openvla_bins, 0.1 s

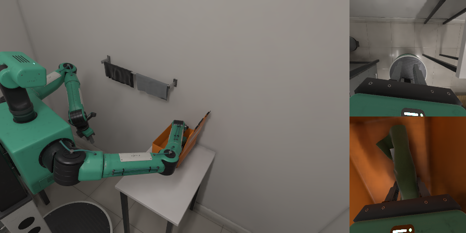R 15 226 1411, -4 80 59, 87 32 -38, 47. L -520 145 1261, 2 68 73, 78 44 -44, 31. Base. Camera 1063, 10 -79 -61

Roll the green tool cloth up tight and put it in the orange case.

128 128 128 128 128 128 101 128 128 128 128 128 128 71 128 128 128
